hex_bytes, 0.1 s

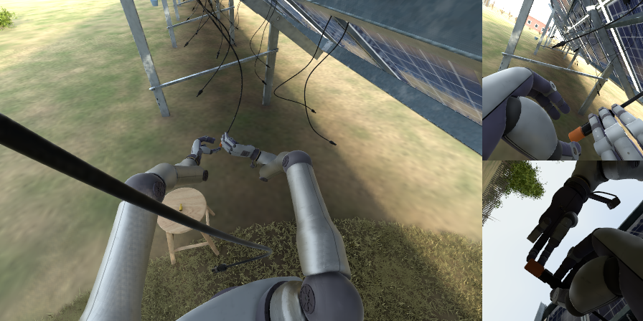R -74 610 718, -60 -21 77, -68 -37 -63, 10, tips 17 41 136, 24 68 138, 6 68 138, -13 63 134. L -130 631 692, 73 39 56, 54 17 -82, 44, tips 17 -22 137, 25 -82 138, 5 -82 138, -11 -31 88. Camera 1444, 0 73 68, 100 0 0

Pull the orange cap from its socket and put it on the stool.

7FF7FF7FF800800800FFF8008008008008008008008008008008008007F780B86E7F07E47FB9E780084880D7FB81D80080080880C80080081A
